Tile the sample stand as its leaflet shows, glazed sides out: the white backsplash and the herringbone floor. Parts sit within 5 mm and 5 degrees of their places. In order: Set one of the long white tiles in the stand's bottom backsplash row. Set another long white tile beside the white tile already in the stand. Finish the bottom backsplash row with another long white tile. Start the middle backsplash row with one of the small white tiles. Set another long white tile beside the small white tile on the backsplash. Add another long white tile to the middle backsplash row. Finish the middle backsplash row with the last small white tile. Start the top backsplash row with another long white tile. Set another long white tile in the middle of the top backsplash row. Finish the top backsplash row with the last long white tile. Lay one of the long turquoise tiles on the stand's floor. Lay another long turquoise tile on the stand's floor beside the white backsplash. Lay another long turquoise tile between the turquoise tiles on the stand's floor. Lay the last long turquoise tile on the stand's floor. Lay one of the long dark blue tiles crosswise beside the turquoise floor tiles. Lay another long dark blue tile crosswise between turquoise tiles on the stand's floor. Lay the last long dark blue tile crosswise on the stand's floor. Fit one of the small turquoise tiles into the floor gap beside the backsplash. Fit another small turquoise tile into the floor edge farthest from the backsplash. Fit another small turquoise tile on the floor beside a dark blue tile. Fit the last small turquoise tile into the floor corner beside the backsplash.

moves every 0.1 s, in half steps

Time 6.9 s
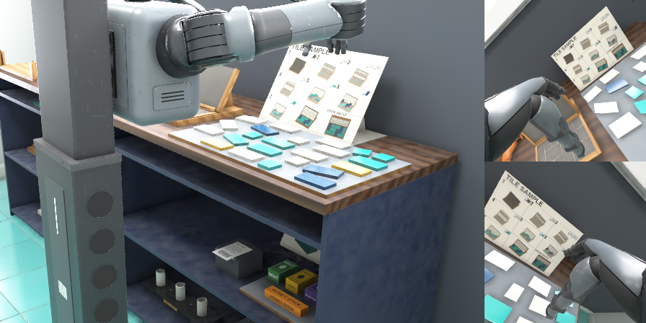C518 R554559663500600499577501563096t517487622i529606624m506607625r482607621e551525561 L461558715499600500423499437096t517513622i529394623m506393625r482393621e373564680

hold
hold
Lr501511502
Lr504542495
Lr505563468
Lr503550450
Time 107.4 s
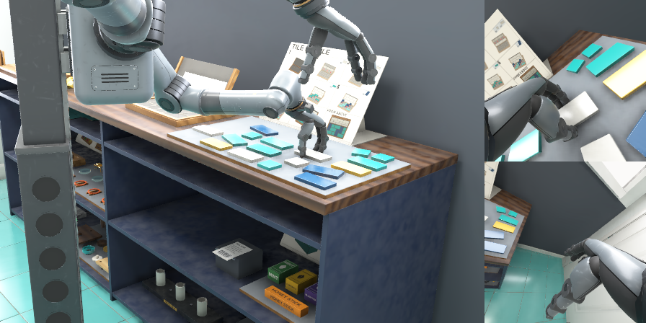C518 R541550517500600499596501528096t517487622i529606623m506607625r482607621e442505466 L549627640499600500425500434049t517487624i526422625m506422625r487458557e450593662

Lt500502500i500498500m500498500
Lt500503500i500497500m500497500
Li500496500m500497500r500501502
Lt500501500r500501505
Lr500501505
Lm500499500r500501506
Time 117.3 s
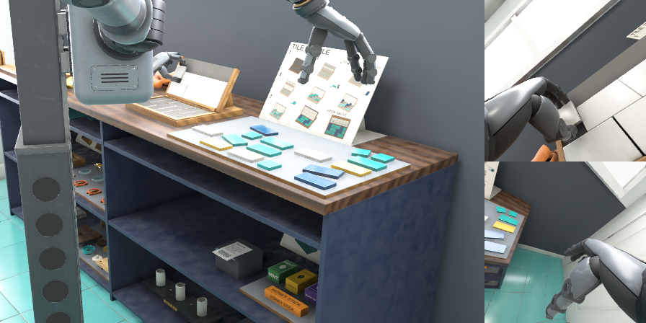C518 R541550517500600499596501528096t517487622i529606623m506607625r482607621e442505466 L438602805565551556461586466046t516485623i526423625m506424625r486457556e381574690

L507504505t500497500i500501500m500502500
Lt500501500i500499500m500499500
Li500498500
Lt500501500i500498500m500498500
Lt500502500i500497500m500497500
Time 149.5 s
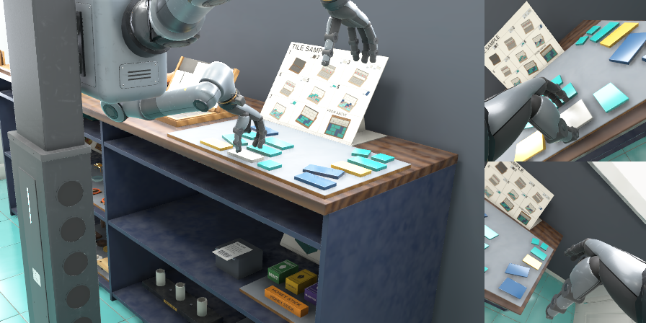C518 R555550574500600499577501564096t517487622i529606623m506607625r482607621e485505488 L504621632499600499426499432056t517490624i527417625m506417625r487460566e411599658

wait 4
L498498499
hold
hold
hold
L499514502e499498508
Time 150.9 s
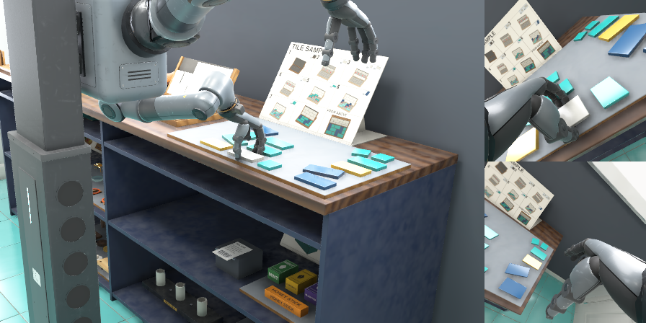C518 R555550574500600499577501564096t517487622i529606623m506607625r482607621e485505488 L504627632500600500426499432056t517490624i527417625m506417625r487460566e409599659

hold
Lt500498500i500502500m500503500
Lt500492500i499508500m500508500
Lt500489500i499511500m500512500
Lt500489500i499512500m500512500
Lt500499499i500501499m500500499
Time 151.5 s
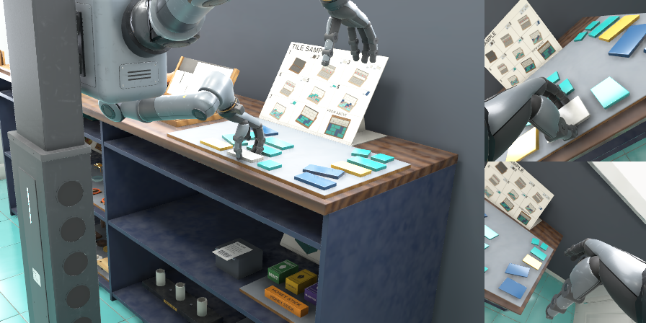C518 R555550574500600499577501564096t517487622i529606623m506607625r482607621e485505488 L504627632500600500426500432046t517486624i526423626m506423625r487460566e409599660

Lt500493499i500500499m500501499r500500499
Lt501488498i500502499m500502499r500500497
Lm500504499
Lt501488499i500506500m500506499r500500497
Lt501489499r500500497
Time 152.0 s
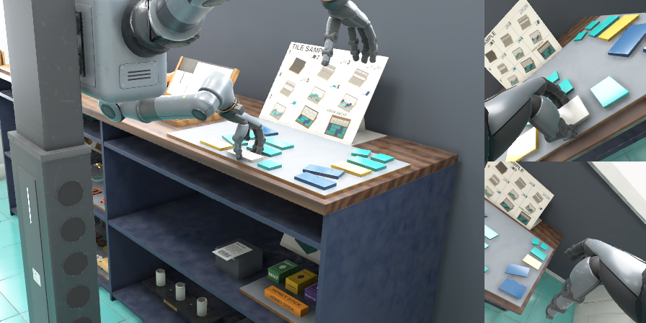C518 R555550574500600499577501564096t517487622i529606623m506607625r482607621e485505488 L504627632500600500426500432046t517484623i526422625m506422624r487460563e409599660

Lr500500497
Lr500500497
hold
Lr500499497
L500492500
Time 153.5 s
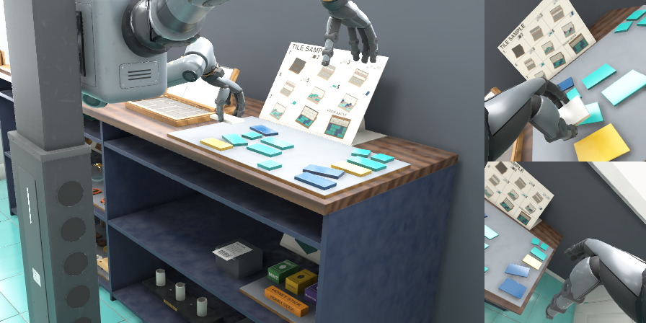C518 R555550574500600499577501564096t517487622i529606623m506607625r482607621e485505488 L489610673500600500426500432046t517485624i526423625m506423625r487458557e390593676

L461480601507500492500e430474528
L461480601512500487500
L460478598516500483500
L458480597519500480500
L458482597519500480500
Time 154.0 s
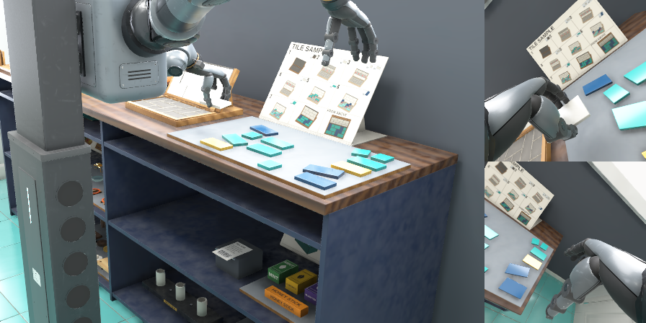C518 R555550574500600499577501564096t517487622i529606623m506607625r482607621e485505488 L478605701514598512427519434046t517485624i526423625m506423625r487458557e368586680

L459480600519500480500
L459480600519500480500e433468490
L459482600519500480500e439472486
L459482600519500480500e452480480
L460482598519500480500e463490479
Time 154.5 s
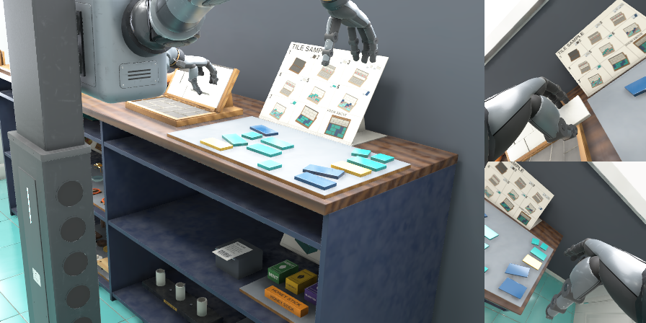C518 R555550574500600499577501564096t517487622i529606623m506607625r482607621e485505488 L468599729532590529433543440046t517485624i526423625m506423625r487458557e351578677

L460482598519500480500e474498479
L459484600519500480500e485506479
L459482600520500478500e494512482
L459482600520500478500e505516487
L461482596517500479500e516520493
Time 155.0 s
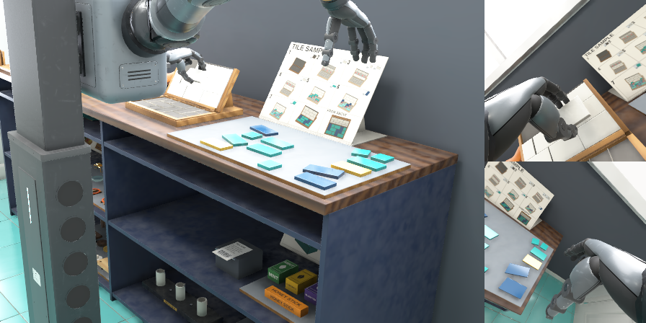C518 R555550574500600499577501564096t517487622i529606623m506607625r482607621e485505488 L457594757549576543443565450046t517485624i526423625m506423625r487458557e347579673

L460482598519500480500
L460484598519500480500
L462484599519500480500
L462484599517500479500
L464484600516500481500
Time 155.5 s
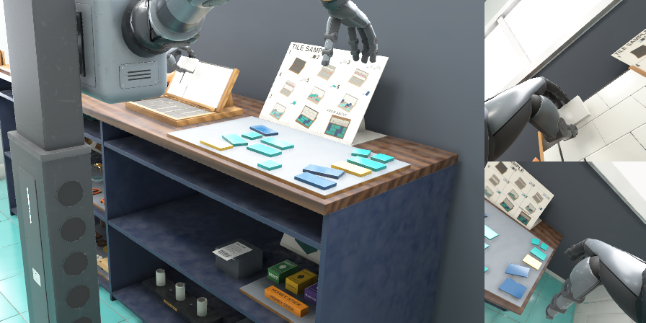C518 R555550574500600499577501564096t517487622i529606623m506607625r482607621e485505488 L447589784562557554457582462046t517485624i526423625m506423625r487458557e356582677

L470488600512500486500
L485494585508500490500
L500504563
L507508535
L505504513502498501500
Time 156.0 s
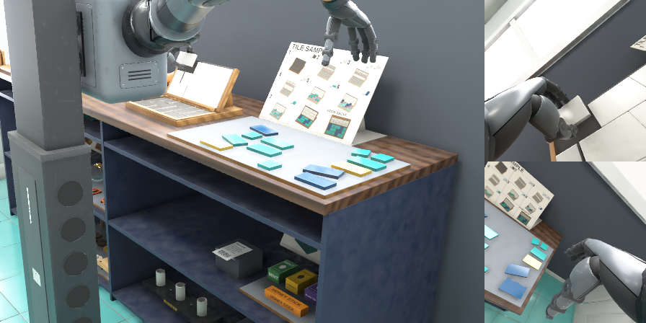C518 R555550574500600499577501564096t517487622i529606623m506607625r482607621e485505488 L445589802565551556461586467046t517485624i526423625m506423625r487458557e369578689

L503502503
hold
hold
hold
hold
L500498500498500499500
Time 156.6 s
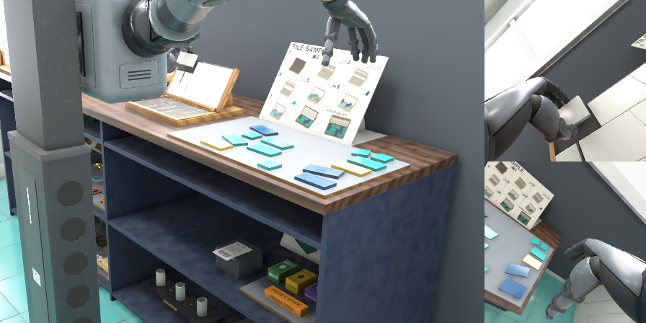C518 R555550574500600499577501564096t517487622i529606623m506607625r482607621e485505488 L446589802565550557462586467046t517485624i526423625m506423625r487458557e370578689

hold
hold
L499500497
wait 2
L500498500
L502500501
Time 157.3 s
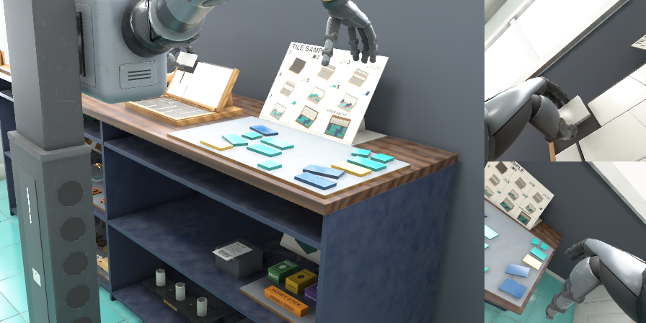C518 R555550574500600499577501564096t517487622i529606623m506607625r482607621e485505488 L446589802565551557462586467046t517485624i526423625m506423625r487458557e370578689

L507504503501500503500
L511510505501498503500
L514510508
L514508508t501492499i500504499m500504499
Lt500497500i500501500m500501500
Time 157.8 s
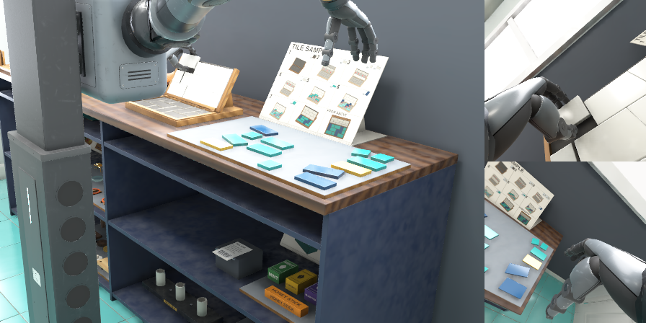C518 R555550574500600499577501564096t517487622i529606623m506607625r482607621e485505488 L448592804564551557461586467046t517485624i526423625m506423625r487458557e374578690

L502502501t500501500i500499500m500499500
Lt500501500i500498500m500498500
Lt500501500i500498500m500498500
Lt500502500i500497500m500497500
Lt500502500i500497500m500497500
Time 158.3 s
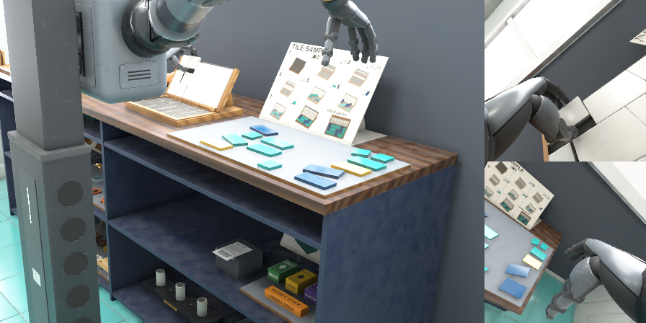C518 R555550574500600499577501564096t517487622i529606623m506607625r482607621e485505488 L449592804564551557461586467052t517488624i527420625m506420625r487458557e374578690

Lt500502500
hold
Lt500502500
hold
hold
Lt500502500
hold
L500502500t500503500
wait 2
L494502504
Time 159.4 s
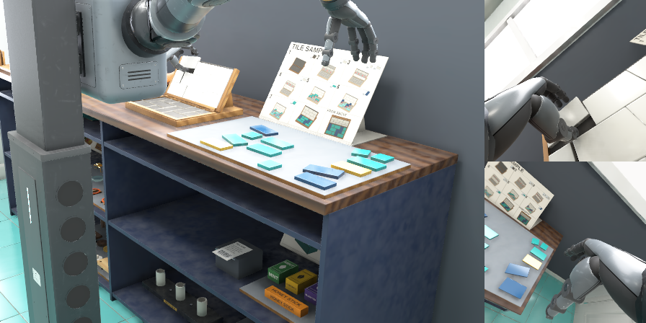C518 R555550574500600499577501564096t517487622i529606623m506607625r482607621e485505488 L449592804564551557461586467054t517489624i527418625m506418625r487458557e374578690

L491502507
L488500508t500504499
L486498507t499504499
L485496505t498504499
L484494498t498503500
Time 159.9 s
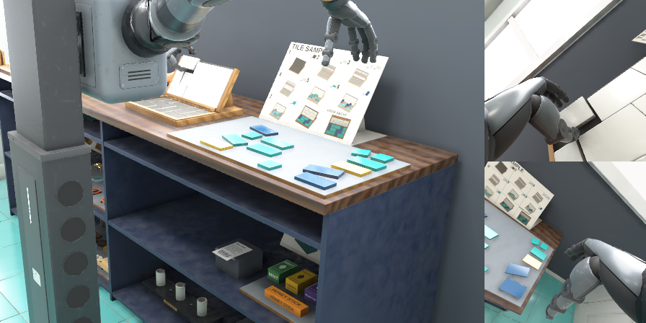C518 R555550574500600499577501564096t517487622i529606623m506607625r482607621e485505488 L446591805564551557461586467056t518491623i527418625m506418625r487458557e373577691

L480488485t498502500
L481480468t499499501i500499500r500501503
L496486440499502502500t500497501r500501505
L516498418496506505500r500501505
L535508409494510508500t501497500r500501506
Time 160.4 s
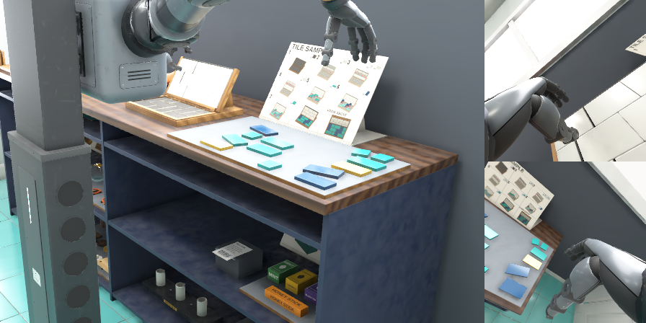C518 R555550574500600499577501564096t517487622i529606623m506607625r482607621e485505488 L444589793564553555459585466056t516490624i527417625m506418625r487459561e361580683

R501500498 L544512408491514511500r500501505
L545516410488516514500
L546516409488516514500i500501500
R499500502 L546516409489514515500
L545516410489512517500
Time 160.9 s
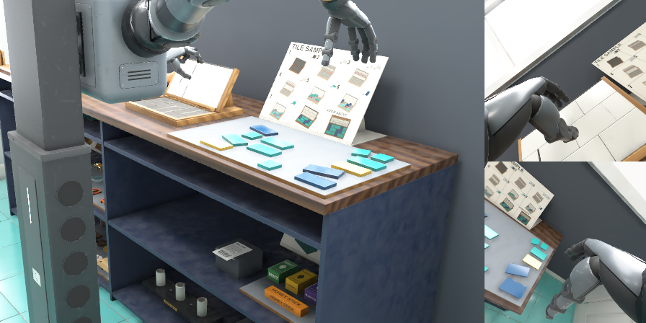C518 R555550574500600499577501564096t517487622i529606623m506607625r482607621e485505488 L456594768562566542444575464054t517488624i527418625m506418625r487460566e351577678

L548516409488512519500
L548516409489510517500
L546518409489508517500
L546518409489508517500
L548514409491506518500
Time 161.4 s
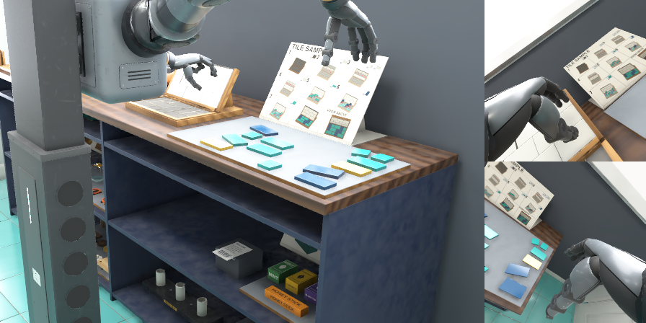C518 R555550574500600499577501564096t517487622i529606623m506607625r482607621e485505488 L469599742553580529430560462054t517488624i527418625m506418625r487460566e347571680

L548516409491504518500e514482525
L549516408491502518500e522488526
L546516409491500518500e531500524
L547516407490500520500e541512521
L549516408490498520500e553522519
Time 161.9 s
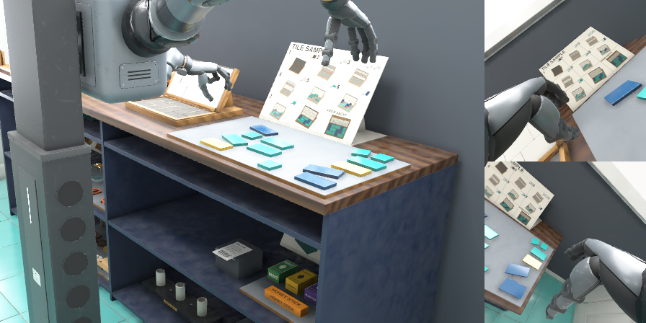C518 R555550574500600499577501564096t517487622i529606623m506607625r482607621e485505488 L481604717539590521421544458054t517488624i527418625m506418625r487460566e354571686

L549516408489496517500
L549518408489494517500
L549518408489494517500
L548516409491492518500
L549518408490490520500e598542488
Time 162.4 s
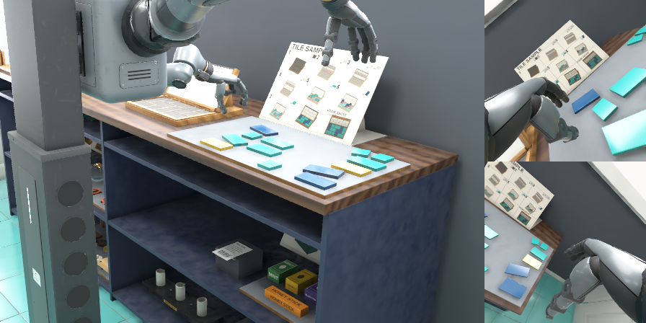C518 R555550574500600499577501564096t517487622i529606623m506607625r482607621e485505488 L494609691522596514418526450054t517488624i527418625m506418625r487460566e375583686

L548518409488488519500e600536483
L549518408487486516500e602534473
L549518408489484517500
L547518407489484517500
L546518409488486514500
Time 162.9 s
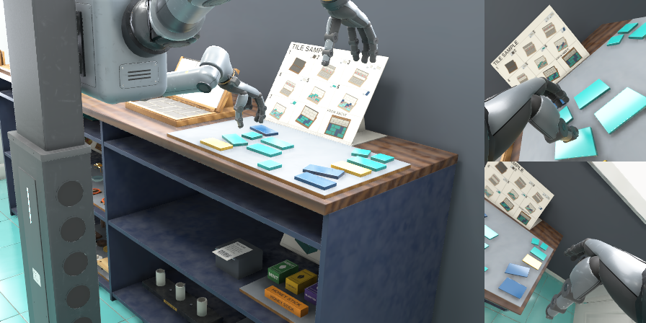C518 R555550574500600499577501564096t517487622i529606623m506607625r482607621e485505488 L505613668506600506422509438054t517488624i527418625m506418625r487460566e403591677

L545520412492488510500
L540524419493492506500e566504454
L528528442497496503500
L515528467
L508520486
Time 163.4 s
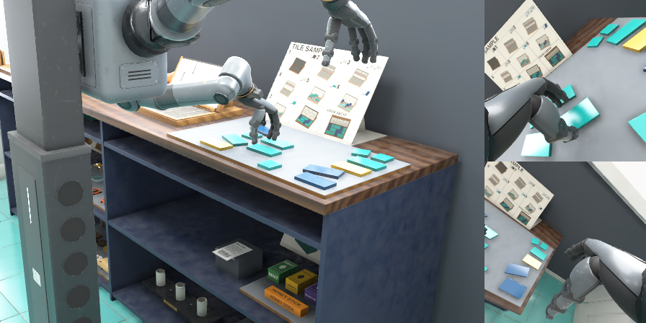C518 R555550574500600499577501564096t517487622i529606623m506607625r482607621e485505488 L516621647499600500427500432054t517488624i527418625m506418625r487460566e417593667

L502510496
hold
hold
L499500502
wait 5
L500498500
hold
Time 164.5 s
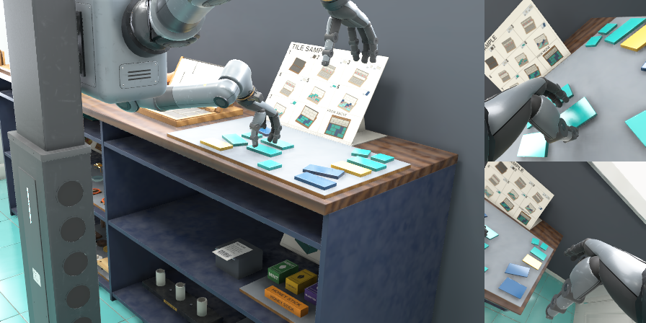C518 R555550574500600499577501564096t517487622i529606623m506607625r482607621e485505488 L516622647499600500427500432054t517488624i527418625m506418625r487460566e417593666

hold
hold
L500510500500496500500
L501522498
L501526498497498501500
L500524500
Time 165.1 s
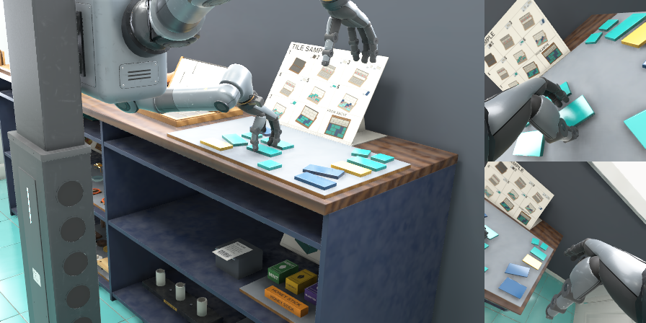C518 R555550574500600499577501564096t517487622i529606623m506607625r482607621e485505488 L516625647499600500428499430054t517488624i527418625m506418625r487460566e417594665

L500514500
hold
hold
Lt500498500i500503500m500503500
Lt500492500i499508500m500508500
Lt500488500i499512500m500512500
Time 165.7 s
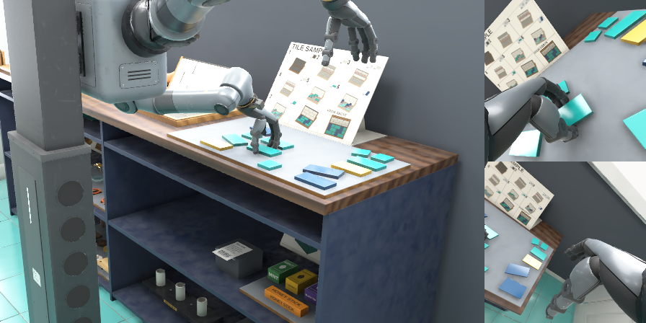C518 R555550574500600499577501564096t517487622i529606623m506607625r482607621e485505488 L516627647499600499428499430049t517486624i527420625m506421625r487460566e417594665

Lt500489500i499512500m500508500
Lt500498499i500500499m500500499
Lt501493499i500500499m500501499r500500498
L497504501t501489498i500502499m500503498r500500497
hold
